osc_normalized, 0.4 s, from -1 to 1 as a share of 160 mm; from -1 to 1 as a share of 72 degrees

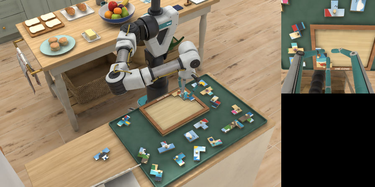R 451 -113 80, 0 0 -100, -49 -87 0, 27, tips 0 -20 199, 17 10 199, -17 10 199. Base. Camera 1322 -860 1193, -64 35 -69, 53 84 -7

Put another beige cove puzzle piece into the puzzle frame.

[0.394, -0.543, 0.002, -0.003, 0.002, -0.007, 0.70, 0.000, 0.000, 0.000, 0.000, 0.000, 0.000, 0.000, 0.000, 0.000, 0.000, 0.000, 0.000]
